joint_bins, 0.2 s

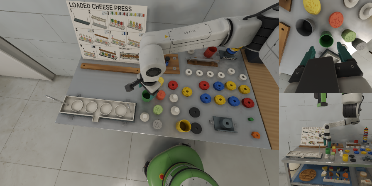R joints 52 76 -108 119 -111 81 -35, 659 58 103, 0 0 -100, -96 -27 0, 76. Torso joints 487. Base. Head -24 69. Camera 493 172 582, 33 -15 -93, -41 -91 0

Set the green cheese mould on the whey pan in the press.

131 127 124 129 124 126 130 205 128 128 128 128 128 128
